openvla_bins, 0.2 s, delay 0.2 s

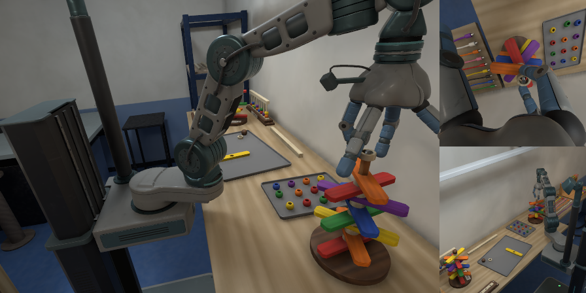R 286 11 432, 8 91 41, 77 -32 56, 140, tips 0 -126 136, 32 0 163, 0 32 163, -126 0 136. Base. Camera 498, -8 -91 -42

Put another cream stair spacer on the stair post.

128 129 128 128 128 128 217 128 128 128 128 128 128 128 128 128 128 128 128 128 128 128
